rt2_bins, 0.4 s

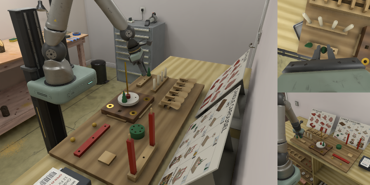R 437 226 943, 35 15 -92, 32 -95 -3, 21. Base. Camera 903 -687 1381, -42 77 -48, 88 48 -1

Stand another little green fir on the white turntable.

0 131 65 151 130 131 87 255 128 128 128
